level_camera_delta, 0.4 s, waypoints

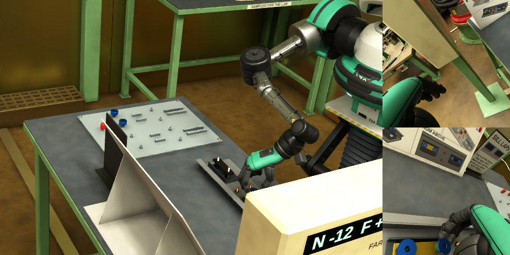R 285 977 1418, 0 100 0, -100 0 4, 17, tips 14 31 124, 24 62 125, 6 64 125, -10 42 56, -21 41 52. L 700 789 1141, 0 100 0, 78 0 62, 96, tips 15 12 123, 21 -106 124, 4 -106 125, -13 -107 122, -28 -104 102. Base. Camera 1018, 5 49 87, 99 -11 0

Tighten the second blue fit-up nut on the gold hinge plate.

R500500500500527500485t507513496i498494498m500494498r499501499l500501499 L500500500 B500500500
